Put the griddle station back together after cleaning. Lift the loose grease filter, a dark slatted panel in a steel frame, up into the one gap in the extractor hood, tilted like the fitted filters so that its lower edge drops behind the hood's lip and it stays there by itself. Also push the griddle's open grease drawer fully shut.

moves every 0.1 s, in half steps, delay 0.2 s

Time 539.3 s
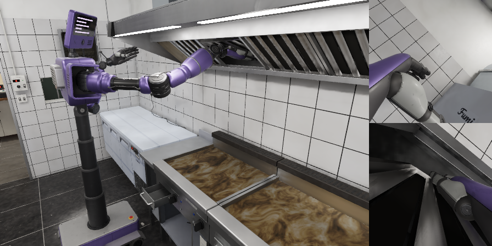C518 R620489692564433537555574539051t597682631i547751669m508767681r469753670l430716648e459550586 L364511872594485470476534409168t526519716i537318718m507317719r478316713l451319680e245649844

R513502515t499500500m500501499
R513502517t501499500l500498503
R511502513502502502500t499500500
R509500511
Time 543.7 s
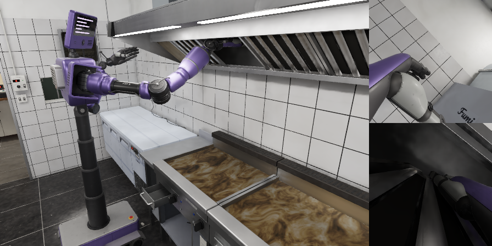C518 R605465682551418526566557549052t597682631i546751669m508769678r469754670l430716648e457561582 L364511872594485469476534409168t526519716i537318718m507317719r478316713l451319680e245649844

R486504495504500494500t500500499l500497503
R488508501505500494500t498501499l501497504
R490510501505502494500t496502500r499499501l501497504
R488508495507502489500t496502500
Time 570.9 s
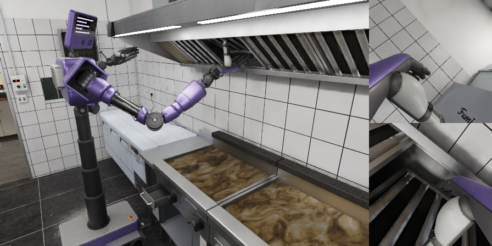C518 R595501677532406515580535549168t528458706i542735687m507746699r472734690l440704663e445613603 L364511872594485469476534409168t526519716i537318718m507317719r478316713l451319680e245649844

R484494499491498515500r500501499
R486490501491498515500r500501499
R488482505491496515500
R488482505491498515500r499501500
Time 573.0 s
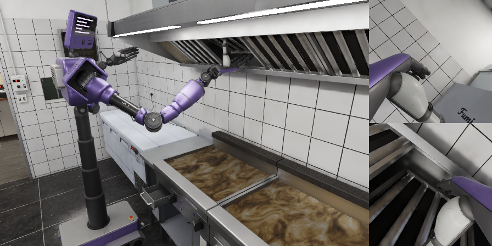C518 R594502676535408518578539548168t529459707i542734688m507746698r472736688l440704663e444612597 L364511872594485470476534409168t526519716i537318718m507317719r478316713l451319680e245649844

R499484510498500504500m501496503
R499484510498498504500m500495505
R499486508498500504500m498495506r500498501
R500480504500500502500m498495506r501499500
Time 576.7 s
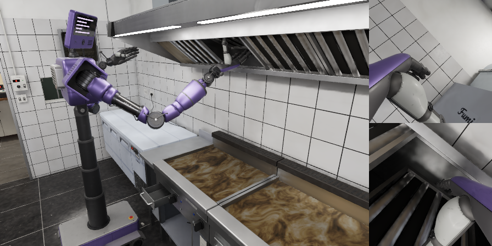C518 R594496677527404512582529549168t530457706i542734688m509747696r472735689l440704663e445614611 L364511872594485469476534409168t526519716i537318718m507317719r478316713l451319680e245649844

R486482499491498515500m497493506r500501498
R486480499491498515500m499492506r499500500
R486478501489498515500m503495503
R486486501491498511500m504502498
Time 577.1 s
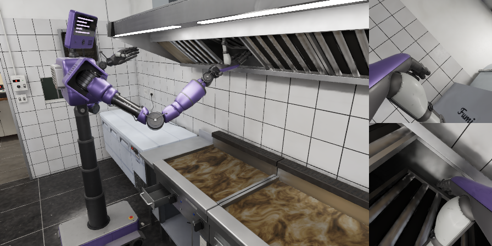C518 R593497677530406513581533549168t529459706i542734688m504743701r472737686l440704663e445614606 L364511872594485469476534409168t526519716i537318718m507317719r478316713l451319680e245649844

R484486501491498513500m502505495
R486486505489498515500m500505496
R486478503487498517500m500504497
R484476503487498517500m500502499
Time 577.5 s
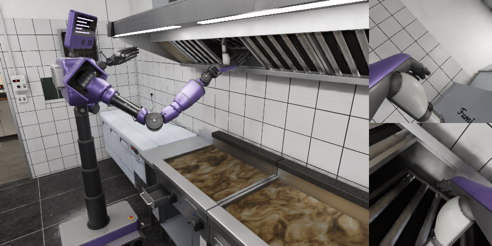C518 R592498676531406515581534548168t529459707i542734688m507743701r472736687l440704663e444614602 L364511872594485469476534409168t526519716i537318718m507317719r478316713l451319680e245649844

R482474501487498517500
R482476503487496517500e525428440
R480476502487496517500
R478478500485498519500
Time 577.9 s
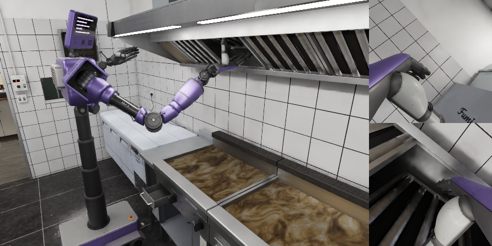C518 R591499675535408518579539547168t529462708i542734688m507746698r472736687l440704663e444612595 L364511872594485469476534409168t526519716i537318718m507317719r478316713l451319680e245649844

R476478500486498519500
R476478500487498519500
R478476502487498517500
R478476504487498519500
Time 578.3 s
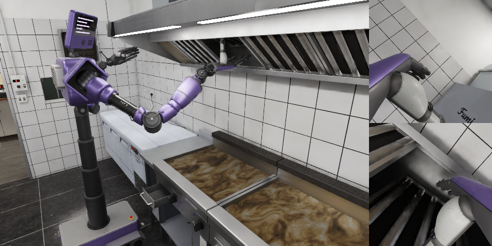C518 R588499673540411522577545545168t528461708i542734688m507746698r472736687l440704663e443609585 L364511872594485469476534409168t526519716i537318718m507317719r478316713l451319680e245649844

R478476504487498519500
R478476504486498521500
R480476504
R485474507489498517500
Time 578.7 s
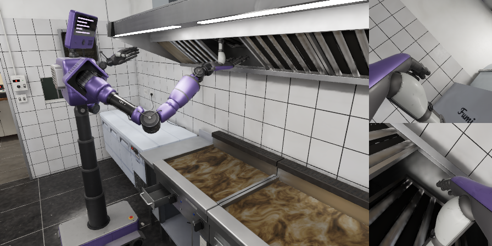C518 R585500671543413525575550544168t527461708i542734688m507746698r472736687l440704663e441604575 L364511872594485469476534409168t526519716i537318718m507317719r478316713l451319680e245649844

hold
R493472515491498517500
hold
hold
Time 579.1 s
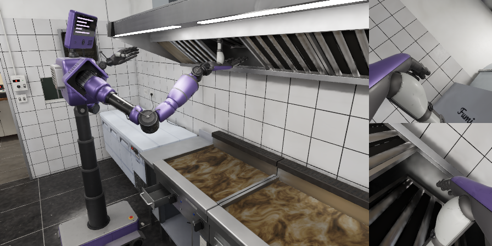C518 R584500670544414526574551544168t527461707i542734688m507746698r472736687l440704663e441603572 L364511872594485470476534409168t526519716i537318718m507317719r478316713l451319680e245649844

hold
R489474513489498519500
R487474511490498521500
R483474507488498523500
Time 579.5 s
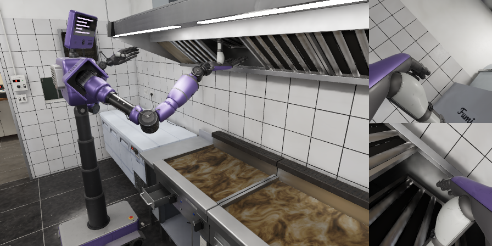C518 R584500670544414526574551543168t526461708i542734688m507746698r472736687l440704663e440603572 L364511871594485469476534409168t526519716i537318718m507317719r478316713l451319680e245649844

R478474506488498523500
R476474502486498525500
R476476502486498527500
R478476500484498525500
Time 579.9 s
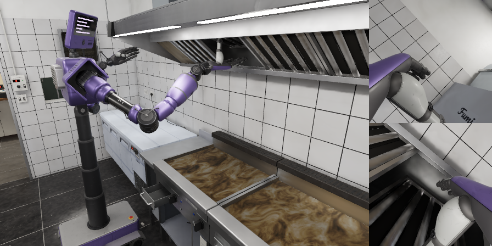C518 R582500669546416528573554542168t526462708i542734688m507746698r472736687l440704663e440600567 L364511872594485469476534409168t526519716i537318718m507317719r478316713l451319680e245649844

R478474498484500525500
R479472494484502523500
R479468490482504522500
R481470487480504522500
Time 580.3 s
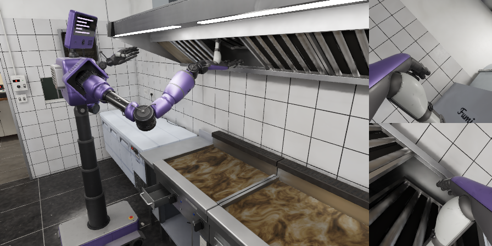C518 R579503668552421531567561543168t526463709i542734688m507746698r472736687l440704663e437591555 L364511871594485469476534409168t526519716i537318718m507317719r478316713l451319680e245649844

R481474487480504522500e519412482
R487480487480506520500e524424498
R491484491483504517500e525440508
hold
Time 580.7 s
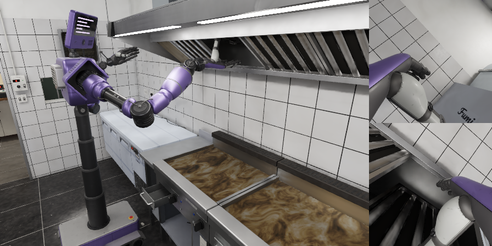C518 R576501666556424534564565541168t527471712i542734688m507746698r472736687l440704663e435584549 L364511872594485469476534409168t526519716i537318718m507317719r478316713l451319680e245649844

hold
hold
hold
hold
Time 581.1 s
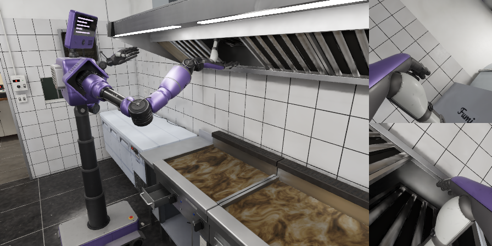C518 R575502666557426535562567541168t527472712i542734688m507746698r472736687l440704663e434582547 L365511871594485470476534409168t526519716i537318718m507317719r478316713l451319680e245649844

hold
hold
hold
hold
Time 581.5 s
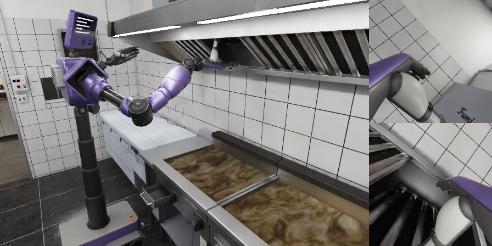C518 R575502666557426535562567541168t526471712i542734688m507746698r472736687l440704663e434582547 L365511871594485469476534409168t526519716i537318718m507317719r478316713l451319680e245649844

hold
hold
hold
hold
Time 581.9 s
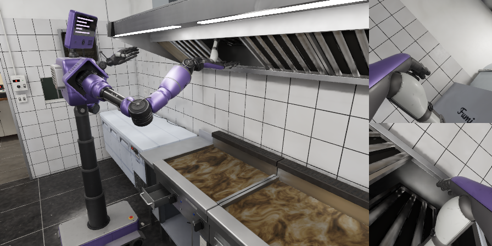C518 R575502666557425534562567541168t526473712i542734688m507746698r472736687l440704663e434582547 L365511871594485469476534409168t526519716i537318718m507317719r478316713l451319680e245649844

hold
hold
hold
hold
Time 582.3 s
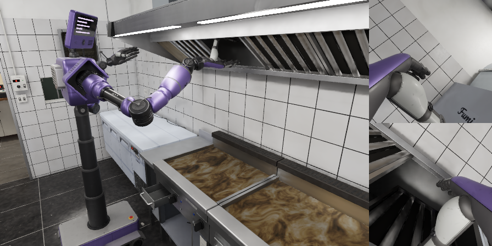C518 R575502666558426535563568538168t529468711i542734688m507746698r472736687l440704663e434582547 L364511872594485469476534409168t526519716i537318718m507317719r478316713l451319680e245649844

Rl499502498
hold
hold
hold
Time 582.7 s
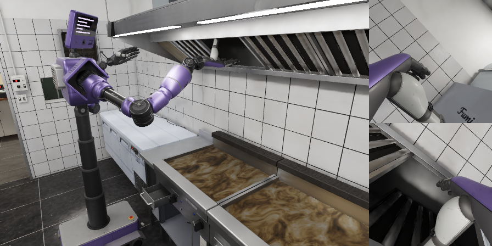C518 R575500665557425535564566539168t529466710i542734688m507746698r471735687l440704662e435582548 L365511872594485470476533409168t526519716i537318718m507317719r478316713l451319680e246648844

R492498503498502500500r500499501 L494500500
R495508506492504505500e522492526
hold
hold
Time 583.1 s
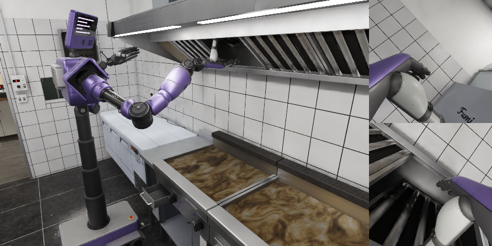C518 R573501664552421533566562543168t528465709i542734688m507746698r472735688l440705662e434588549 L365511871594485470476534409168t526519716i537318718m507317719r478316713l451319680e246649844

Rm500499501 L496494494
hold
R496496502
Rm499497502
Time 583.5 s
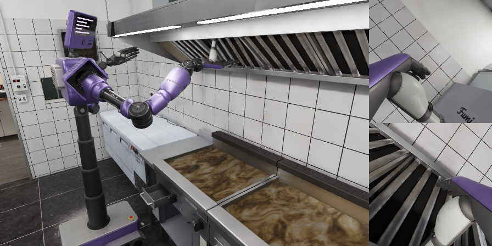C518 R572501666555424534563565544168t529462708i542734688m508749695r472735688l440705662e434584547 L364511871594485469476534409168t526519716i537318718m507317719r478316713l451319680e245649844

R500504498t501497498
R500508498t503498499
R498514498t505497499
R498522498t504498500
